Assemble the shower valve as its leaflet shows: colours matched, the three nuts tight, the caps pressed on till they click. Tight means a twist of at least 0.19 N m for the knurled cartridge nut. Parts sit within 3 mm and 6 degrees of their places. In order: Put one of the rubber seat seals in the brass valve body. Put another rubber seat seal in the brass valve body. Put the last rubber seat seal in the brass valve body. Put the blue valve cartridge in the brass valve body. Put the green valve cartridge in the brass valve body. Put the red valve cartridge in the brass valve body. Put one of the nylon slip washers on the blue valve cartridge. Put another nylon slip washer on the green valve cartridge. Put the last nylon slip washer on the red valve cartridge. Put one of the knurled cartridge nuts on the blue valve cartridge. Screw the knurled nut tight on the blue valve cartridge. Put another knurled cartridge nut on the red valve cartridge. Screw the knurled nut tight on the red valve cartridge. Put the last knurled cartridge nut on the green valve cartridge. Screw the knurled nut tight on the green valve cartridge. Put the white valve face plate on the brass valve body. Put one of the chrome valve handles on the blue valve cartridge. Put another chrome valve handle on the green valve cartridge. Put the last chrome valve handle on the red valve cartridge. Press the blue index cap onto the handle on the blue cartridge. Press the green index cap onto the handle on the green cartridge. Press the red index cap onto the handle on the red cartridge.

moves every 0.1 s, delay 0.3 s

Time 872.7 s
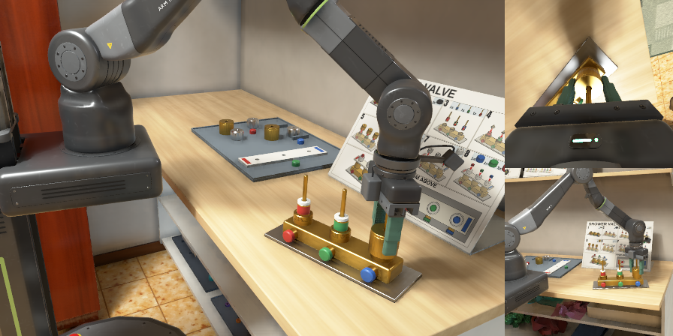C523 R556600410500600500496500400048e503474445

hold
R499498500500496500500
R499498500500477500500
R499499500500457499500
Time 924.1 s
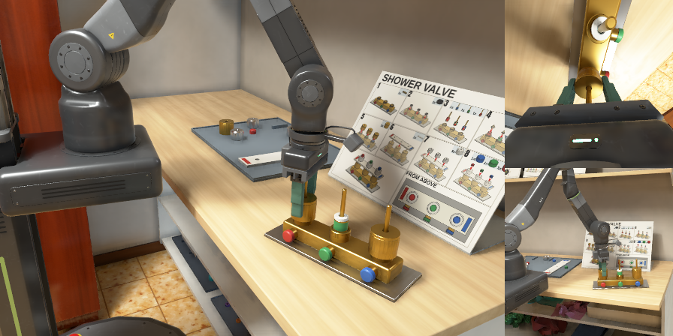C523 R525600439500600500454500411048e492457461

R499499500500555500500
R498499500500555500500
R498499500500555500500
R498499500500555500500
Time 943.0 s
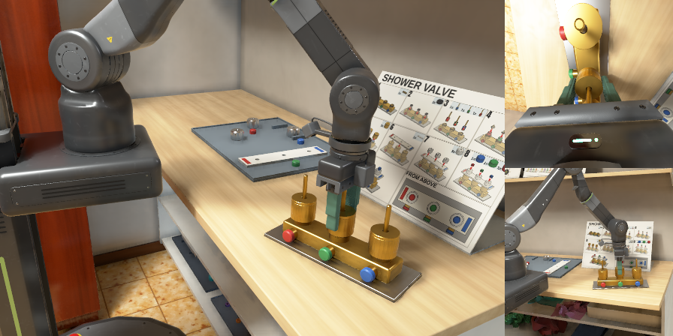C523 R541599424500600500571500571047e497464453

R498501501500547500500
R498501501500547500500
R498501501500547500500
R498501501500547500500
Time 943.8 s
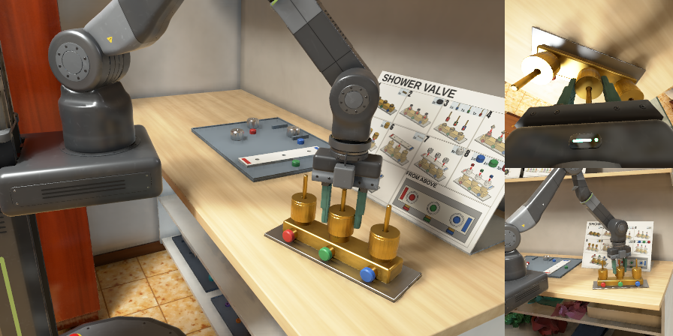C523 R541599424500600500588500452047e497464453

R498501501500547500500
R498501501500543500500
R498501501500537500515
R498501501500523500509
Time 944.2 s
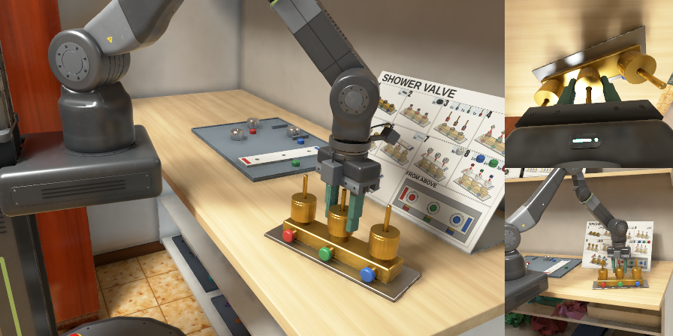C523 R541599424500600500536500407047e497464453

hold
hold
hold
hold
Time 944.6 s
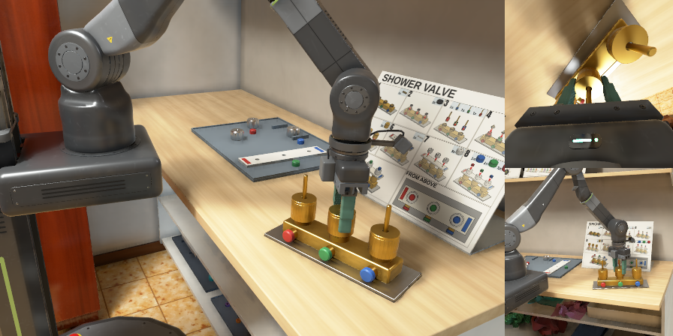C523 R541599424500600500502500400047e497464453

R498499500500497500500
R499499500500478500500
R499499501500457500500
R499499501500447500500
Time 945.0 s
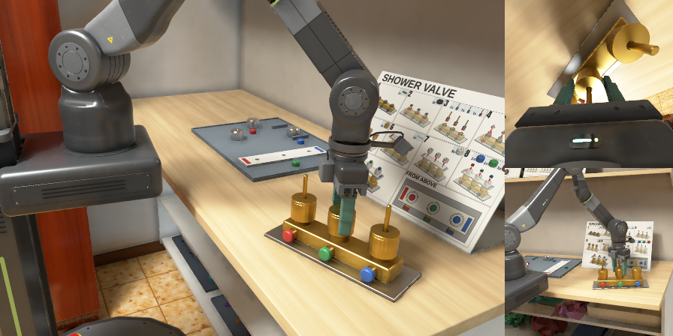C523 R541599424500600500508500400056e497464453

R499499500500446500500
R499499500500446500500
R499499500500446500500
R499499501500445500500
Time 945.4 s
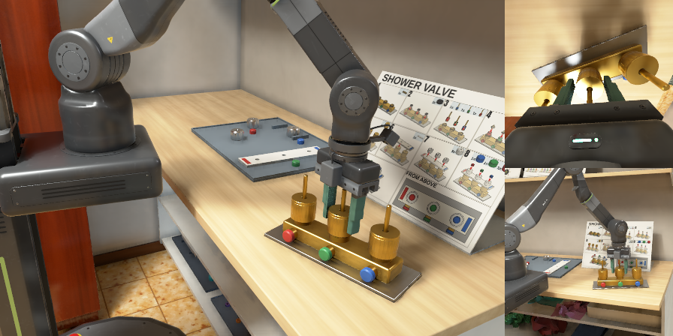C523 R541599424500600500568500427056e497464453

R499499501500445500500
R499499501500446500500
R499499500500446500500
R498499500500446500500
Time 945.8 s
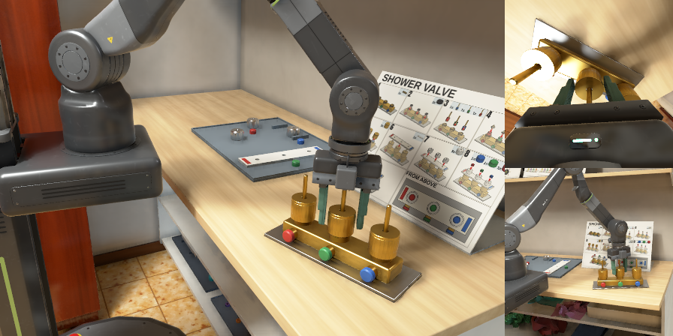C523 R541599424500600500600500500056e497464453

R498499500500446500500
R499499501500445500500
R499499501500445500500
R499499500500446500500
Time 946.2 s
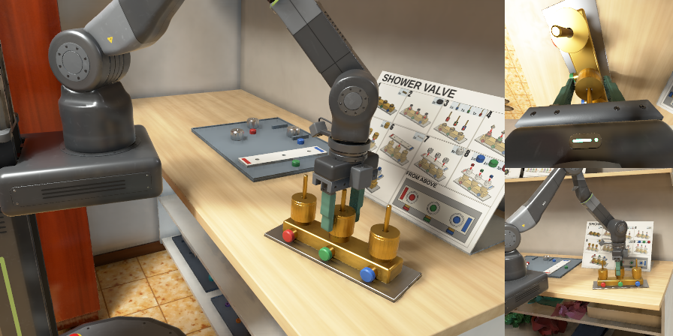C523 R541599424500600500569500572056e497464453

R499499500500446500500
R499499500500446500500
R499499501500445500500
R499499501500445500500
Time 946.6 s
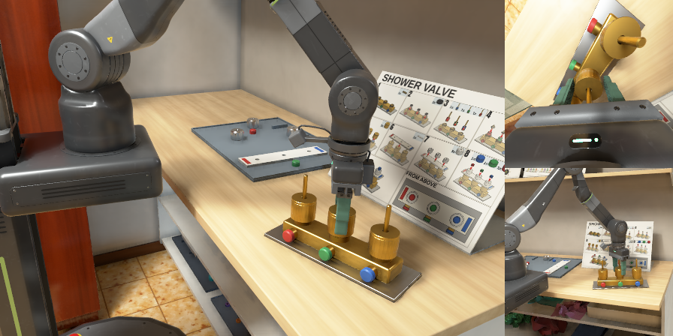C523 R541599424500600500484500599056e497464453

R499499501500446500500
R499499500499446500500
R499499500499446500500
R498499501500446500500
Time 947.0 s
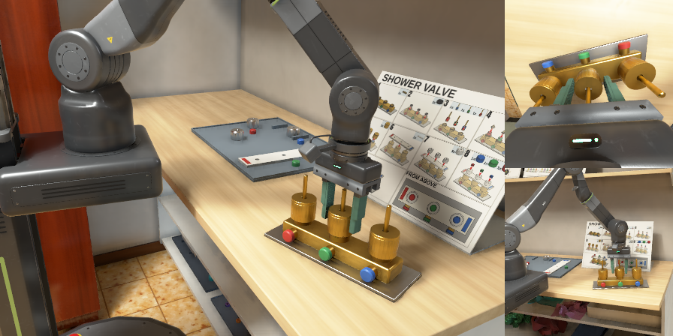C523 R541599424500600500417500556056e497464453

R499499500500445500500
R499499500500445500500
R499499501500446500500
R499499501500446500500
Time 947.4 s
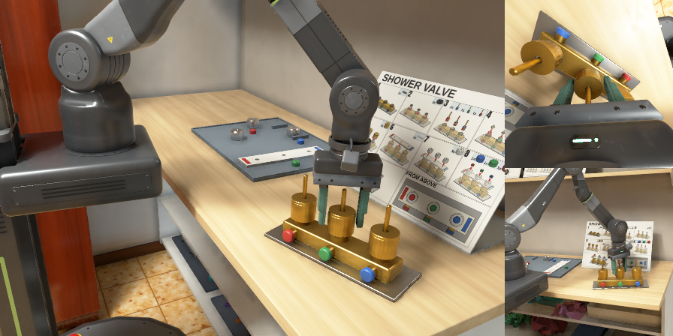C523 R541599424500600500401500488056e497464453

R499499500500449500500
R499499500500468500500
hold
hold
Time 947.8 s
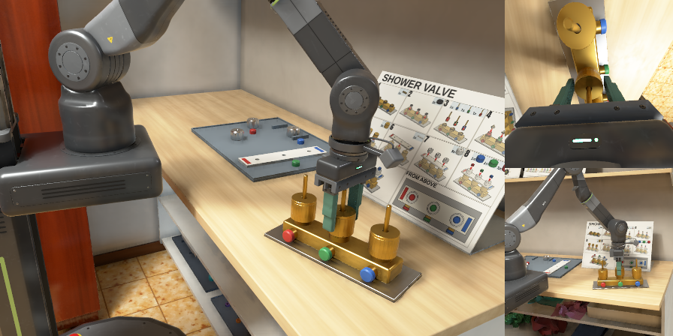C523 R541599424500600500439499421056e497464453

R498499501500500499484
hold
R499499500
hold
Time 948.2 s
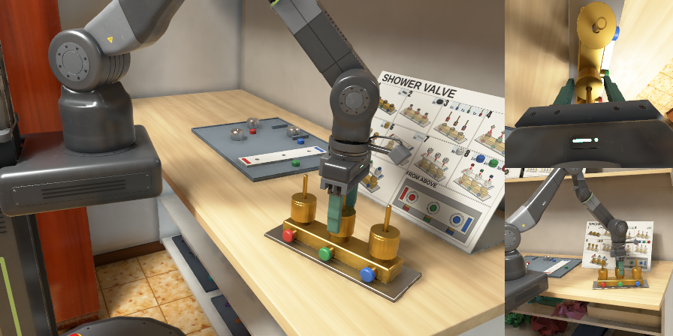C523 R541599425500600500447500415054e497464453

hold
hold
R500499500500523500490
R500499500500547500500
R499499500500556500500
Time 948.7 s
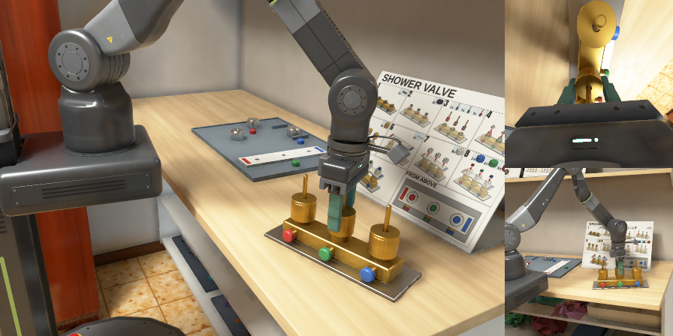C523 R541599425500600500447500415046e497464453

R499499500500556500500
R499499499500556500500
R499499499500556500500
R498499499500557500500
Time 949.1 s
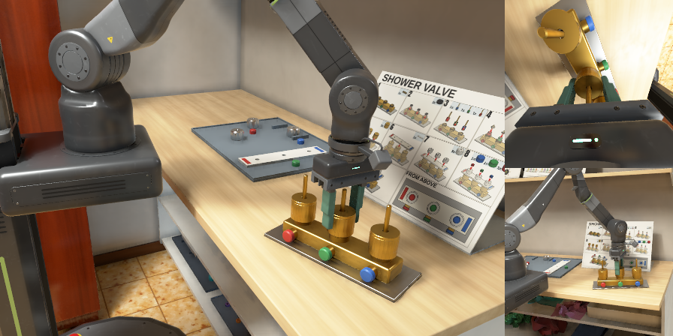C523 R541599425500600500404500474046e497464453

R498499499500557499500
R497499499500557499500
R497499499500557500500
R497499500500556500500
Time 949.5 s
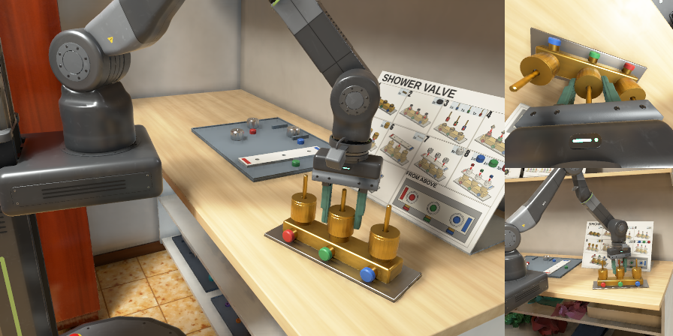C523 R541599425500600500416500554046e497464453

R496499500500556500500
R496499500500557500500
R496499500500557500500
R496499501500556500500
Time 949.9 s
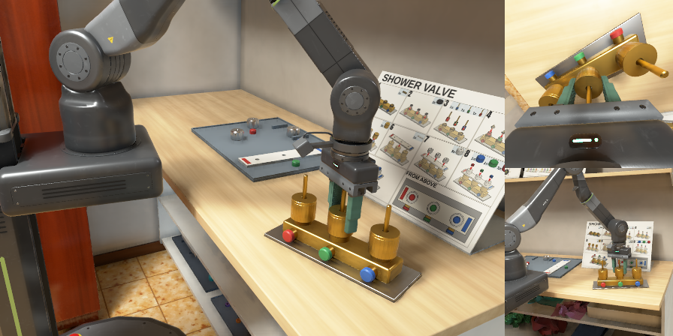C523 R542599424500600500483500599046e497464453

R496499501500556500500
R496499501500557500500
R496499502500557500500
R497499502500557500500
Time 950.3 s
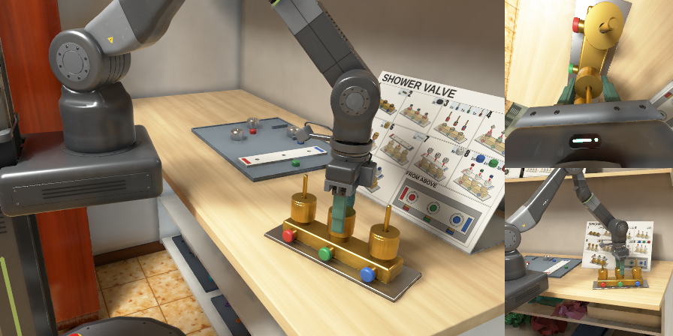C523 R541599424500600500570500572046e497464453

R497499502500556500500
R497499502500556500500
R498499502500557500500
R498499502500557500500
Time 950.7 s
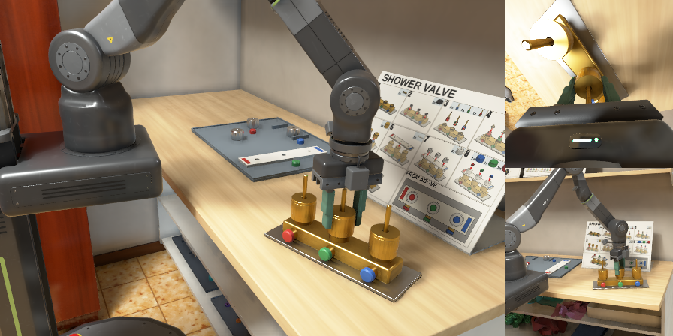C523 R541599424500600500600500507046e497464453

R498499502500556500500
R499499502500556499500
R499499502500555499500
R499499502500549500500
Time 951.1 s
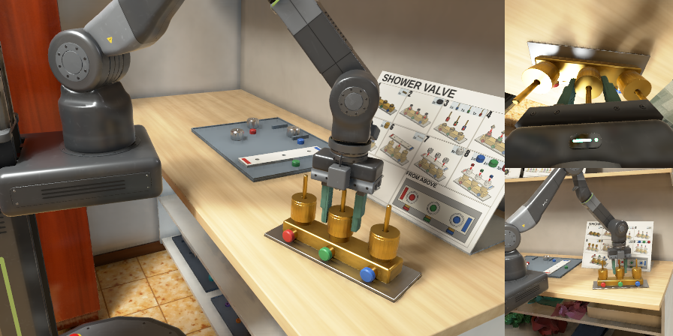C523 R541599424500600500572500431046e497464453

R500499502500540500514
R500499501500523500510
R500499501500508500500
hold
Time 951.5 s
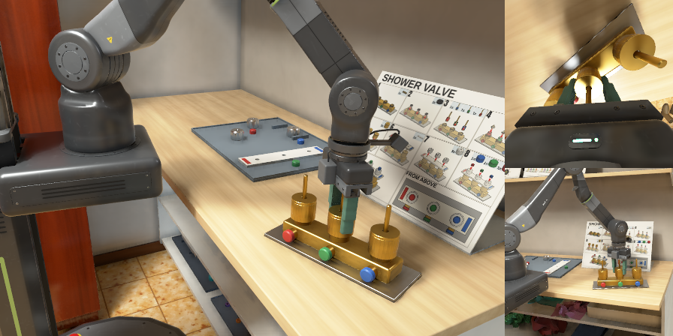C523 R541599424500600500505500400046e497464453

R499499501500497500500
R498499501500478500500
R498499501500457500500
R499499500500447499500
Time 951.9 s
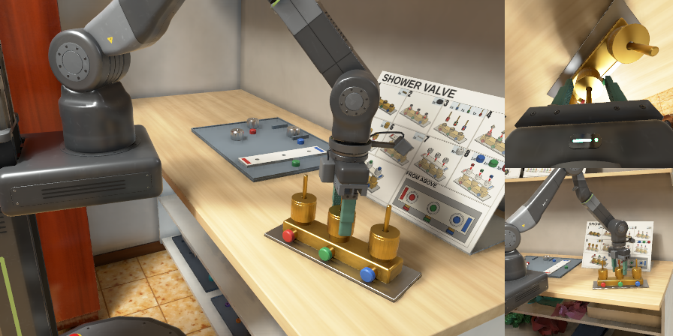C523 R541599424500600500504500400056e497464453

R499499500500446499500
R499499500500446500500
R499499501500446500500
R499499501500446500500
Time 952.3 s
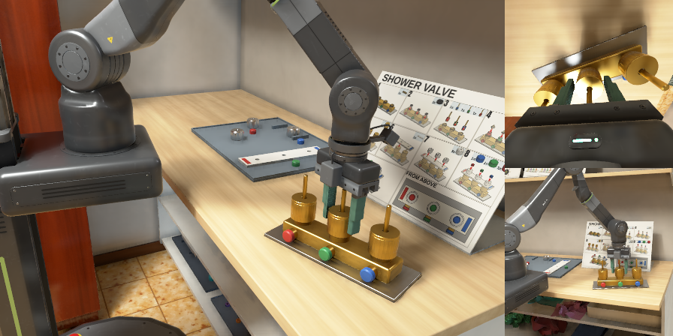C523 R541599424500600500568500427056e497464453

R499499501500445500500
R499499500500445500500
R499499500500446500500
R498499500500446500500
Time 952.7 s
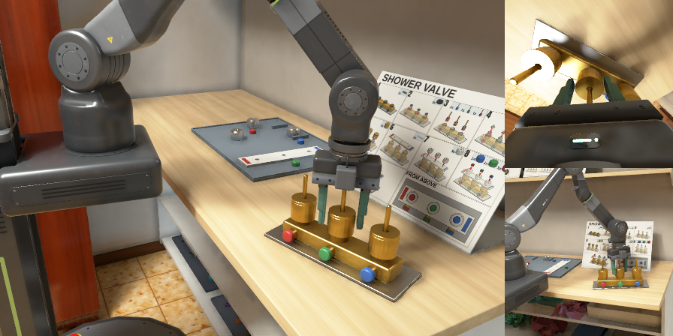C523 R541599424500600500600500500056e497464453

R498499501500446500500
R499499501500446500500
R499499500500445500500
R499499500500445500500
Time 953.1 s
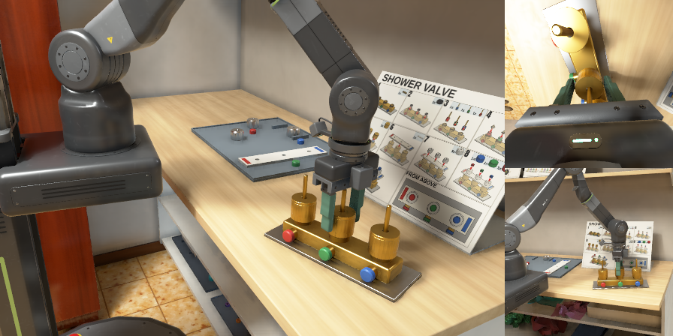C523 R541599424500600500569500572056e497464453

R499499500500446500500
R499499501500446499500
R499499501500446499500
R499499500499446500500
